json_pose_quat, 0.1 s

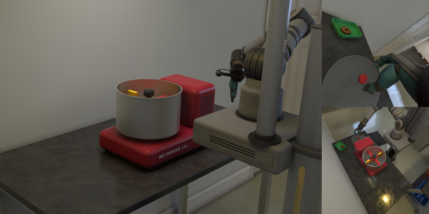R 414 -364 123, 0 1 -100, 55 -84 -1, 57, tips 12 5 104, 20 74 106, 5 74 106. Base. Camera -679 1227 731, 65 -69 -33, -72 -70 4
{"arm": {"position": [0.414, -0.364, 0.123], "rotation": [0.003, -0.959, -0.285, 0.000], "gripper": 0.057, "thumb": [0.012, 0.005, 0.104], "index": [0.020, 0.074, 0.106], "middle": [0.005, 0.074, 0.106]}, "base": [0.000, 0.000, 0.000]}

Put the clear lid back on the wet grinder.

{"arm": {"position": [0.413, -0.384, 0.087], "rotation": [0.000, -0.960, -0.281, -0.003], "thumb": [0.012, 0.004, 0.104], "middle": [0.005, 0.074, 0.105]}}
